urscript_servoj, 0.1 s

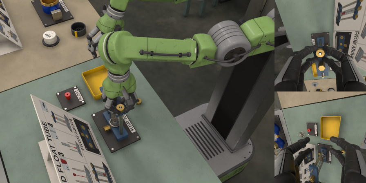R joints 0 -30 77 63 147 106 -34, 545 -199 201, 39 1 -92, -92 0 -39, 54, tips 18 -35 147, 18 35 147, -18 35 147, -18 -35 147. L joints -16 21 48 35 131 133 -40, 595 51 202, -1 0 -100, 99 -13 -1, 11, tips 19 13 146, 18 -13 147, -18 -13 147, -18 13 146. Torso joints 848. Base. Camera 819 531 962, -31 -53 -79, -88 48 2
servoj([0.0081, -0.5191, 1.3517, 1.0933, 2.5683, 1.8427, -0.5945]) # right
rq_move(146) # right
set_thumb([0.018, -0.035, 0.147]) # right
set_index([0.018, 0.035, 0.147]) # right
set_middle([-0.018, 0.035, 0.147]) # right
set_ring([-0.018, -0.035, 0.147]) # right
servoj([-0.2748, 0.3666, 0.8449, 0.6187, 2.2929, 2.3202, -0.7059]) # left
rq_move(233) # left
set_thumb([0.019, 0.013, 0.146]) # left
set_index([0.018, -0.013, 0.147]) # left
set_middle([-0.018, -0.013, 0.147]) # left
set_ring([-0.018, 0.013, 0.146]) # left
set_torso([0.848])
set_base([0.000, 0.000, 0.0000])

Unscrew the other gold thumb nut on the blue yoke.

rq_move(145) # right
set_thumb([0.018, -0.034, 0.146]) # right
set_index([0.018, 0.035, 0.146]) # right
set_ring([-0.018, -0.034, 0.146]) # right
servoj([-0.2790, 0.3426, 0.9193, 0.5455, 2.3199, 2.2711, -1.1851]) # left
set_thumb([0.018, 0.013, 0.146]) # left
set_index([0.018, -0.014, 0.147]) # left
set_ring([-0.018, 0.013, 0.147]) # left
set_base([0.000, 0.000, -0.0002])
